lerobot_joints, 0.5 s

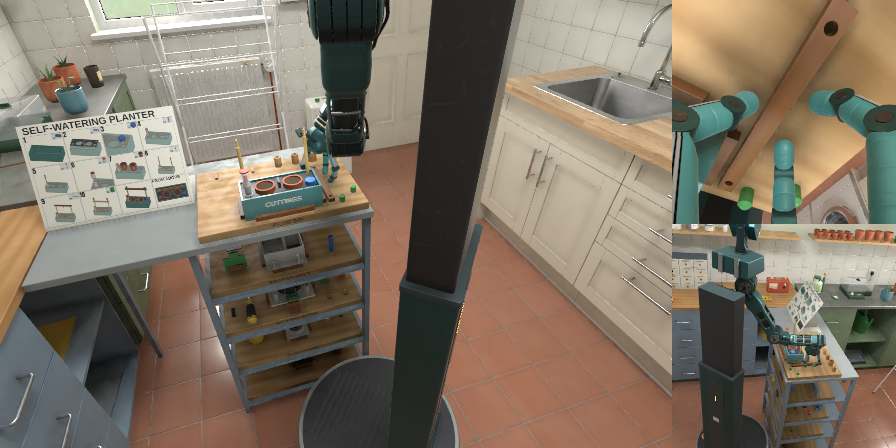R joints 63 26 71 40 -106 81, 330 -345 47, 0 1 -100, -73 -69 -1, 47, tips 0 -32 153, 27 16 153, -27 16 153. Torso joints 842. Base. Camera -188 588 661, 36 -71 -61, -90 -43 -4
{"j1.pos": 63.2, "j2.pos": 25.6, "j3.pos": 70.7, "j4.pos": 39.9, "j5.pos": -105.9, "j6.pos": 81.4, "grip.pos": 32, "thumb_x.pos": 0.0, "thumb_y.pos": -31.8, "thumb_z.pos": 152.5, "index_x.pos": 27.4, "index_y.pos": 15.8, "index_z.pos": 152.8, "middle_x.pos": -27.4, "middle_y.pos": 15.8, "middle_z.pos": 152.8, "t1.pos": 841.9, "forward.pos": 0.0, "left.pos": 0.0, "turn_left.pos": 0.0}

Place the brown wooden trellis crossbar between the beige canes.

{"j1.pos": 63.1, "j2.pos": 25.5, "j3.pos": 69.3, "j4.pos": 39.3, "j5.pos": -104.3, "j6.pos": 80.2, "grip.pos": 32, "thumb_x.pos": 0.0, "thumb_y.pos": -31.5, "thumb_z.pos": 152.5, "index_x.pos": 27.7, "index_y.pos": 15.5, "index_z.pos": 152.8, "middle_x.pos": -27.7, "middle_y.pos": 15.5, "middle_z.pos": 152.7, "t1.pos": 841.8, "forward.pos": -0.2, "left.pos": 0.0, "turn_left.pos": 0.0}
